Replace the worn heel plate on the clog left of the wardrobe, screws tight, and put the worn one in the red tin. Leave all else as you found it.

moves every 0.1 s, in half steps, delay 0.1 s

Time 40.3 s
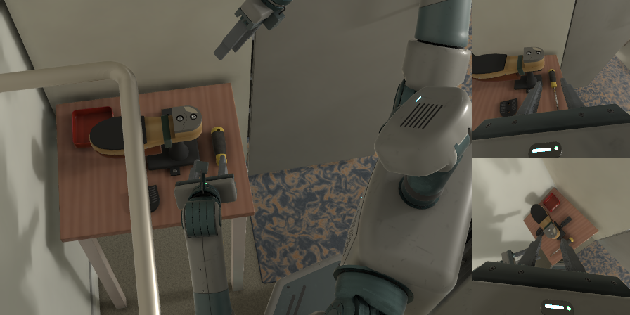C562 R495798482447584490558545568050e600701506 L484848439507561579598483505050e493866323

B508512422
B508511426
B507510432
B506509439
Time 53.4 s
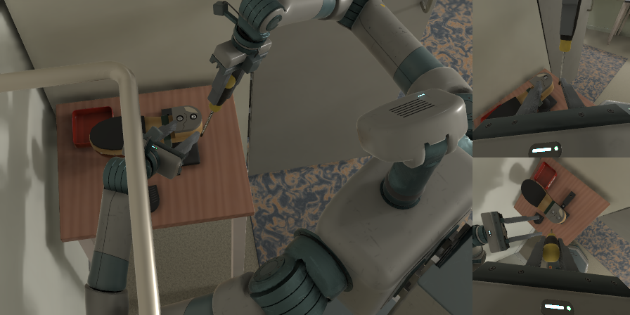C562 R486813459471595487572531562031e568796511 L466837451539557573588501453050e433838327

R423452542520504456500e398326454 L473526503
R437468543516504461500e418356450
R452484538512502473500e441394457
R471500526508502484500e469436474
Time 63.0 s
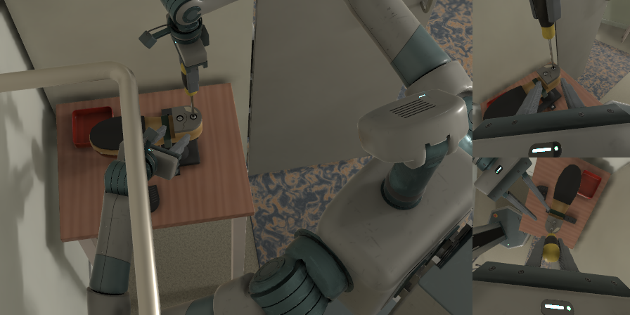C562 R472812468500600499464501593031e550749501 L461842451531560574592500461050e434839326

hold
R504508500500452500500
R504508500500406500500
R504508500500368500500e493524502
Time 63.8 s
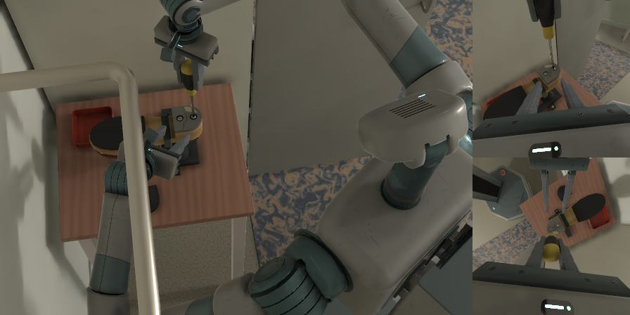C562 R472812468501600499409501541031e549752502 L461842452531560574592500461050e434839326

R504508501500344500500e497526503
R504508501500344500500e494520500
R504508501500344500500
R504508501500346500500
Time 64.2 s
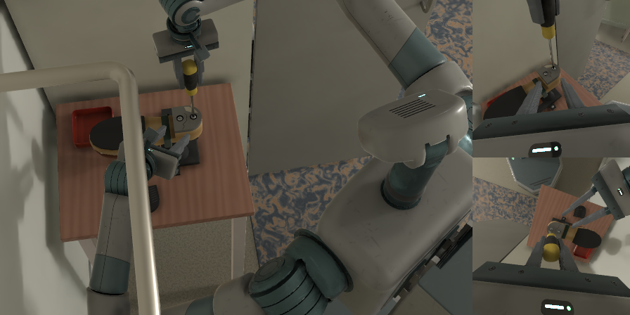C562 R472812468501600500408501460031e548754502 L461842452531560574592500461050e434839326

R504508500500346500500
R504508500500346500500e496520500
R504506500500352500500e497516501
R504500501500390500500
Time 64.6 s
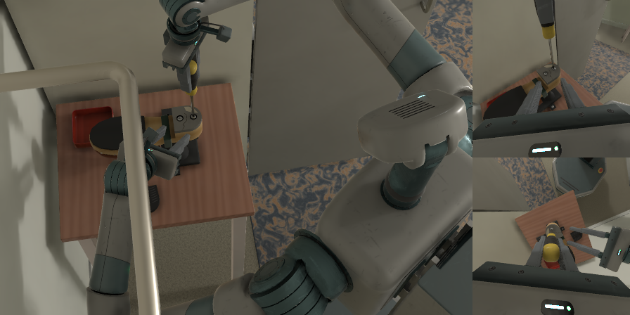C562 R472812468500600501468501405031e548757502 L461842452531560574592500461050e434839326

R504492501500442500500
R504490501500518500500
R504490500500580500500
R504492500503624499500e500484496
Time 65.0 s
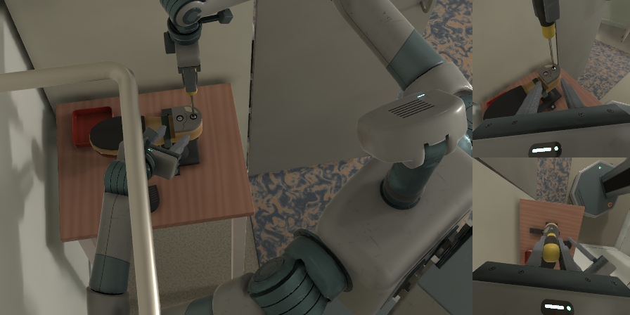C562 R472811468500600501508501400031e548758502 L461842452531560574592500461050e434839326

R505496498502642501500e501486498
R504498500500650500500
R504498500500652500500e501486498
R504498500500652500500
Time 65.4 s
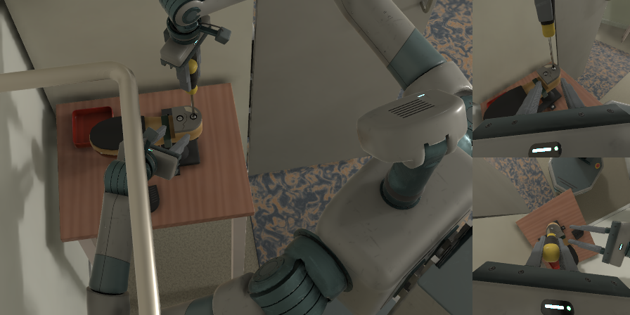C562 R472811468501600501442501419031e548755502 L461841452531560574592500461050e434839326

R503498499500652500500
R503498499500652500500e504486500
R503496499500652500500
R504496500500652500500e505478498
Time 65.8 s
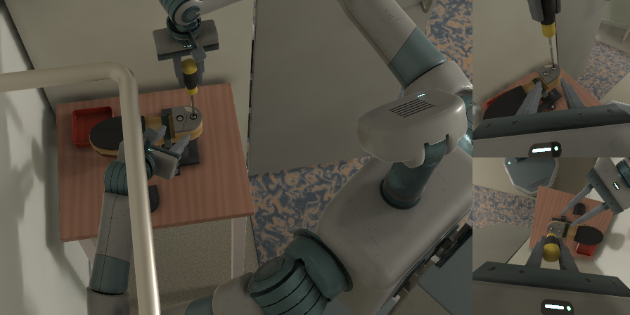C562 R472811468501600500401501488031e549753502 L461842452531560574592500461050e434839326

R503498499500652500500
R503498499500652500500
R503498499500652500500e503480497
R503498499500652500500
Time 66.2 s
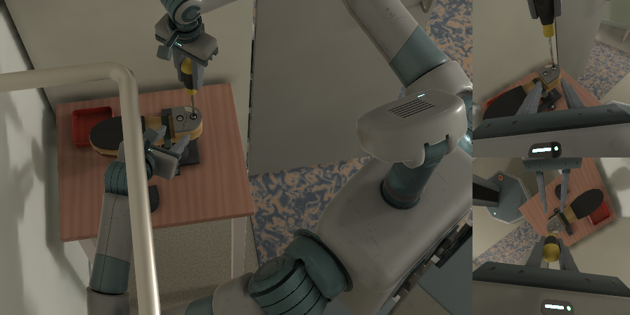C562 R472811468501600499424501565031e550750501 L461842452531560574592500461050e434839326

R504498501500652500500
R502498501500652500500e504476495
R504496501500652500500
R503498499500652500500
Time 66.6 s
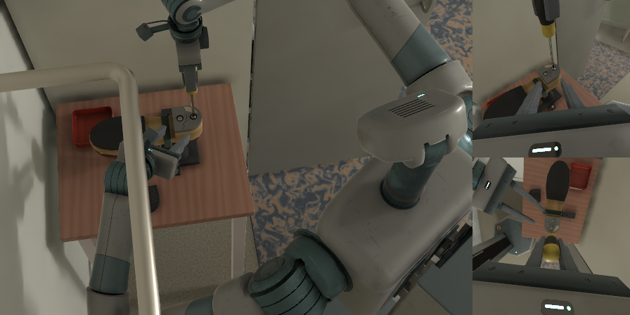C562 R472811468500600499497501600031e550746501 L461842452531560574592500461050e434839326

R503496499500652500500e503468491
R503498499500652500500
R504496500500652500500
R504496501500652500500e500468487
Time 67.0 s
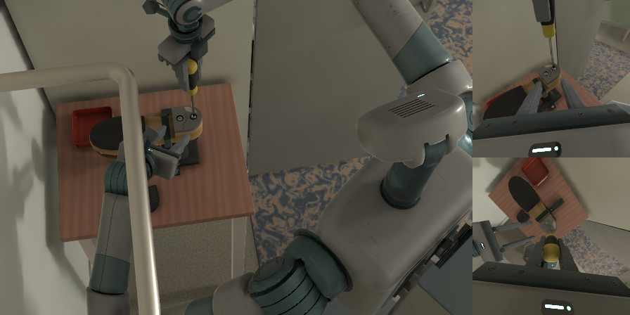C562 R472811468499600500572501570031e551741500 L461842452531560574592500461050e434839326

R504498501500646500500
R502506501499606502500
R503512499499554502500
R504512500502480501500
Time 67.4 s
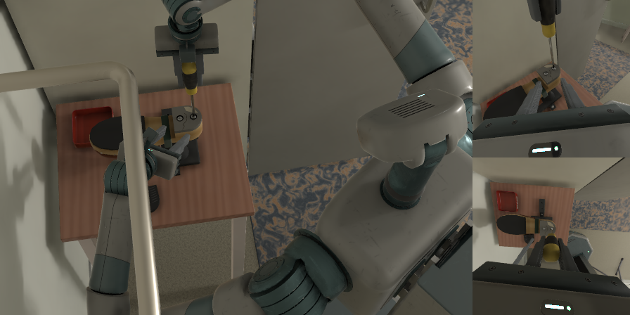C562 R472811468499600500600501499031e551736498 L461842452531560574592500461050e434839326

R504510500500418500500e495528509
R504510501500374500500e494536511
R504508501500354500500e492536510
R504508501500348500500
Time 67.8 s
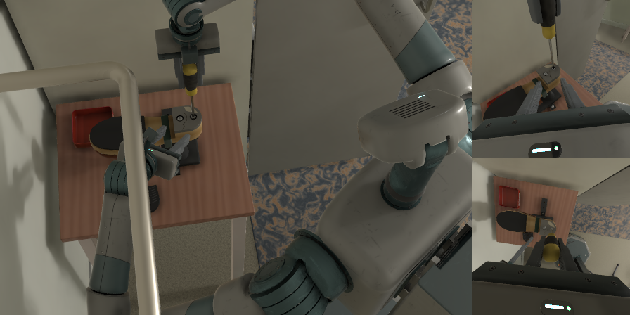C562 R472812468499600500597501524031e552738499 L461842451531560574592500461050e434839326

R504508500500346500500
R504508501500346500500
R504508501500346500500e491538507
R504508501500346500500e492534505
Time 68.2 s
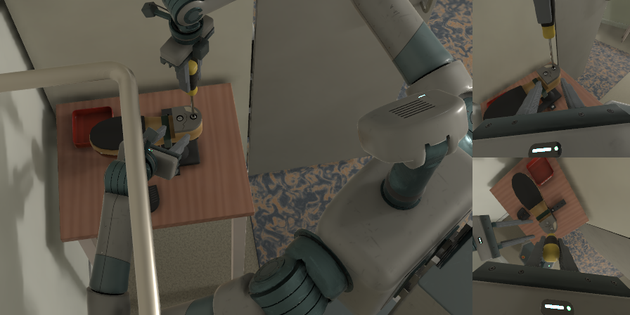C562 R472812468499600500548501587031e551743501 L461842452531560574592500461050e434839326

R504508500500346500500e490530503
R504508500500344500500e490532503
R504508500500344500500e490532503
R504508500500344500500e490532503
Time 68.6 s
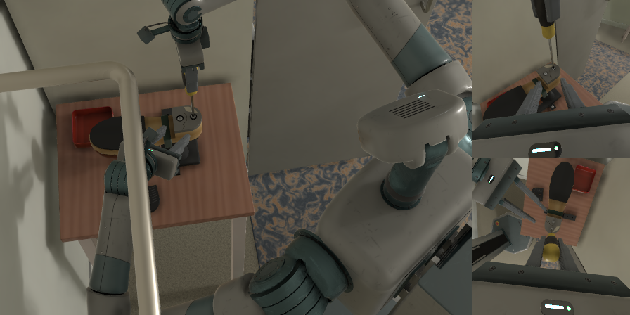C562 R472812468500600499468501595031e550747501 L461842451531560574592500461050e434839326

R504508500500346500500e490532503
R504508501500346500500e492532504
R504508501500346500500e491528501
R504508501500344500500e493528502
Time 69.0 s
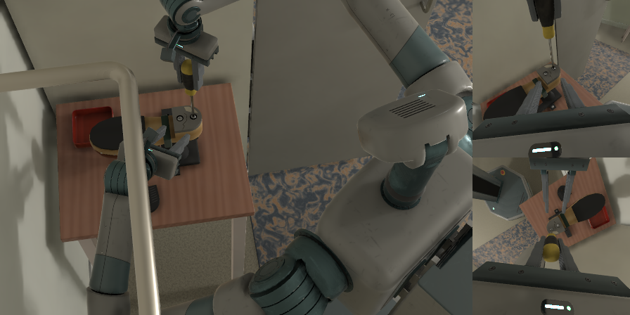C562 R472812468501600500409501541031e549751502 L461842452531560574592500461050e434839326

R504508501500344500500e495528502
R504508501500346500500e495526502
R504508501500346500500e497526503
R504508501500346500500e497526503
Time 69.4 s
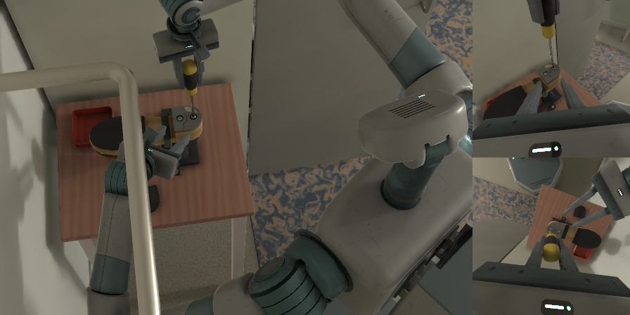C562 R472812468501600500409501460031e548754502 L461842451531560574592500461050e434839326

R504508501500344500500e494522500
R504508501500344500500e494520500
R504506501500352500500
R504500501500392500500
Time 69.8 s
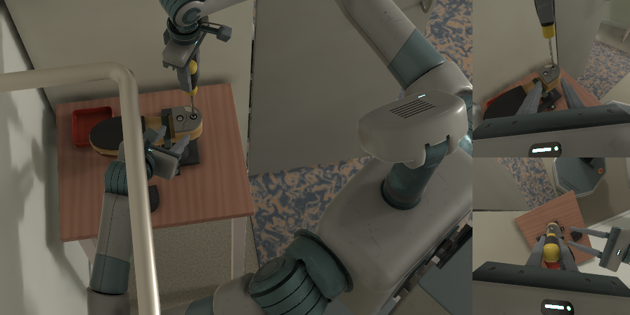C562 R472811468500600501468501405031e548756502 L461842451531560574592500461050e434839326

R504492500500444500500
R504490500500518500500
R504490500500580500500
R504492500501624498500e500482496
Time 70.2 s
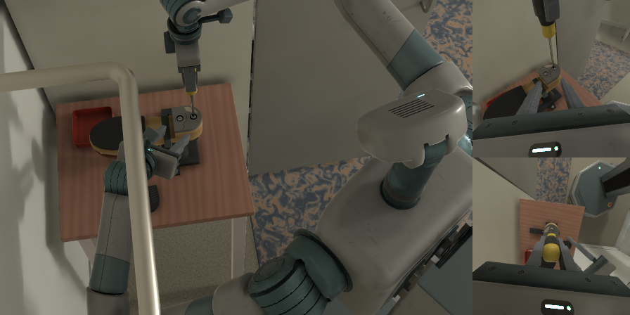C562 R472811468500600501509501400031e548757502 L461842452531560574592500461050e434839326

R504496500500636500500
R504498500502604501500
R504498500
R504498500500524500500
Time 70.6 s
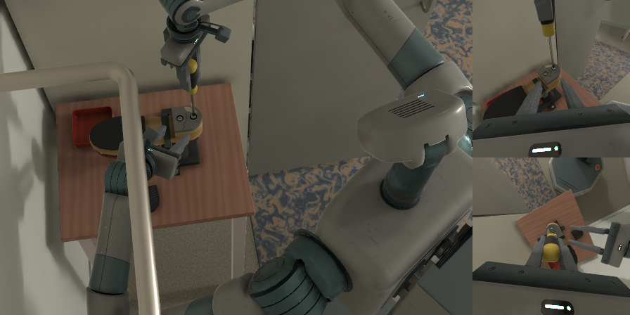C562 R472811468501600501446501416031e548755502 L461842452531560574592500461050e434839326

hold
hold
hold
R503498499500546500500
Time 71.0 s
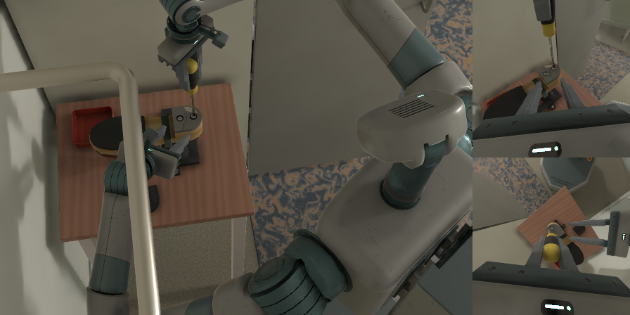C562 R472811468501600501438501422031e548754502 L461842452531560574592500461050e434839326

R503498499500594500500
R503498499500632500500e501486498
R502496501500646500500
R504496501500650500500
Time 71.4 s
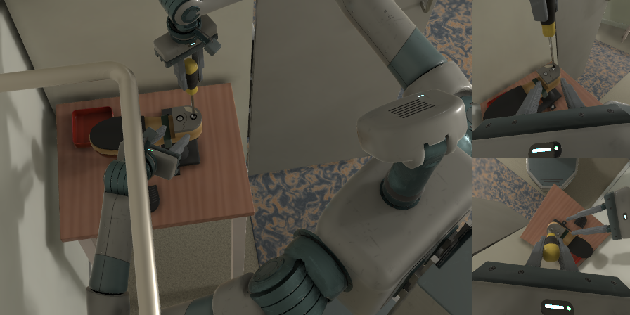C562 R472811468501600500413501450031e548754502 L461842452531560574592500461050e434839326

R504496500500650500500e501480496
R504498500500652500500
R503498499500652500500
R503498499500652500500e503480497
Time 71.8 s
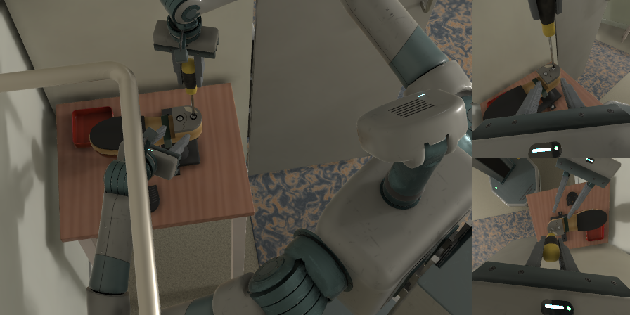C562 R472811468501600499404501529031e549750501 L461842452531560574592500461050e434839326

R503498499500652500500
R503498499500652500500
R503496499500652500500e504476495
R503496499500652500500
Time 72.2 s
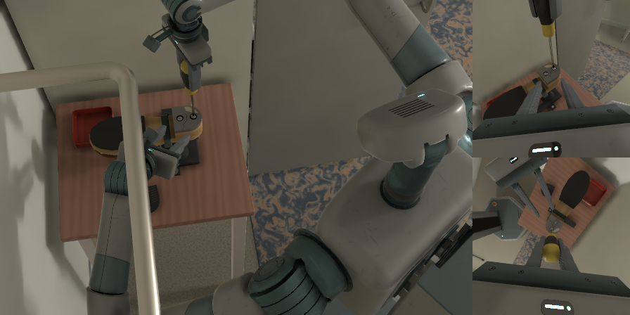C562 R472811468500600499457501590031e550747501 L461842452531560574592500461050e434839326

R504498501500652500500e503470492
R502498501500652500500
R504498500500652500500
R504498500500652500500e502470490
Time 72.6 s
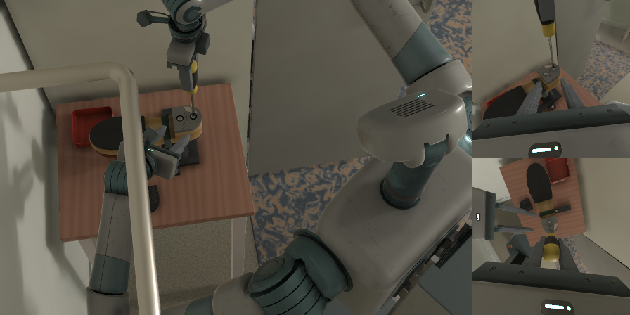C562 R472811468499600500538501593031e551742500 L461842452531560574592500461050e434839326

R504496501500652500500
R502498501500652500500e501464485
R502498501500644500500
R503504499500606500500
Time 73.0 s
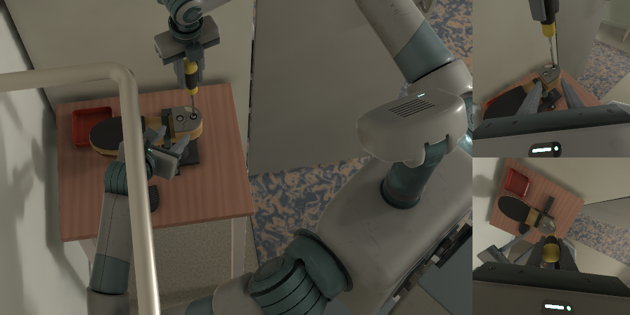C562 R472811468499600500594501535031e551737499 L461842452531560574592500461050e434839326

R504510500502554501500
R504512500500480500500
R504510500500418500500e497528509
R504510501500374500500e495540513
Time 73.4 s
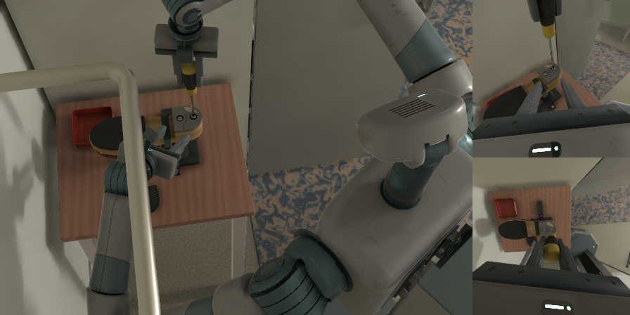C562 R472811468499600501600501495031e552735497 L461842451531560574592500461050e434839326

R504508501500356500500e495540513
R504508501500348500500e495542513
R504508501500346500500e492540510
R504508501500346500500e494540511
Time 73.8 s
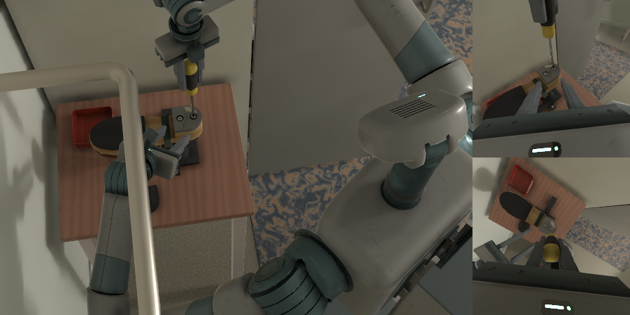C562 R472811468499600500580501560031e551739499 L461842452531560574592500461050e434839326

R504508501500346500500e491538507
R504508501500346500500e493540508
R504508500500344500500e493540508
R504508500500344500500e492536505
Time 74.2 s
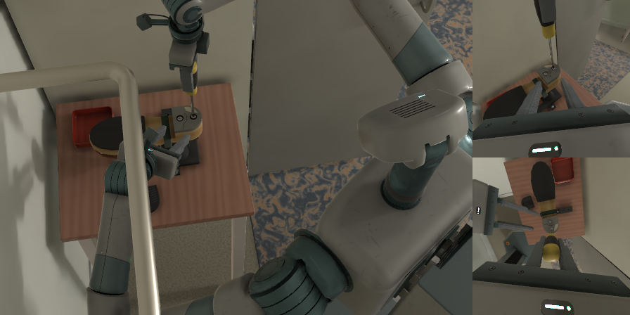C562 R472811468500600499509501600031e551744501 L461842452531560574592500461050e434839326

R504508500500344500500e493536506
R504508501500346500500e492532504
R504508501500346500500e492532504
R504508501500346500500e494532504
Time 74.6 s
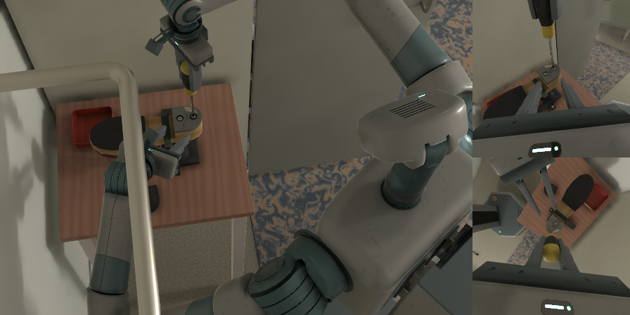C562 R472811468500600499433501574031e550748501 L461842452531560574592500461050e434839326

R504508501500346500500e491526501
R506508502500346500500
R504508501500344500500
R504508501500344500500
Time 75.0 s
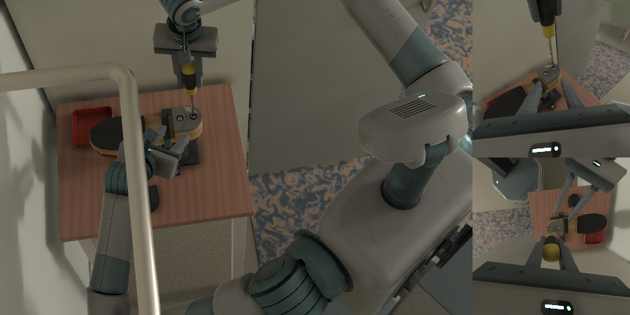C562 R472811468501600500400501500031e549751501 L461842451531560574592500461050e434839326

R504508501500344500500e495526502
R504508501500346500500e496518500
R504508501500346500500
R504508501500346500500
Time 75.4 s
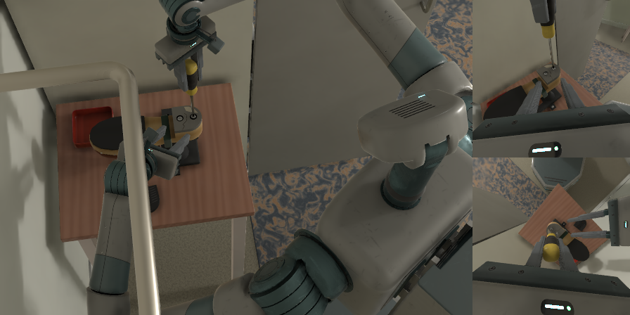C562 R472811468501600501433501426031e548754502 L461842452531560574592500461050e434839326

R504506501500352500500
R504500501500392500500
R504492501500444500500
R504490500500518500500e497488497
